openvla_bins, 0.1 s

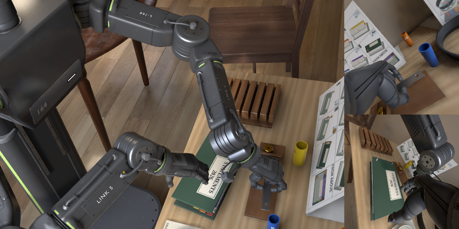R 33 157 960, 12 68 72, 95 -30 12, 64, tips 12 1 105, 17 77 106, 3 78 105, -11 78 102, -23 79 90. L 240 190 989, 12 68 72, -97 -8 24, 8, tips 14 -24 91, 15 -52 92, 5 -38 53, -8 -34 48, -18 -35 43. Base. Camera 915, -12 -68 -72

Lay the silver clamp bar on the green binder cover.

128 128 128 128 128 128 203 128 128 128 128 128 128 128 128 128 128 128 128 128 128 128 124 120 130 130 139 139 0 128 128 128 128 128 128 128 128 128 128 128 128 128 128 128 128 128 128
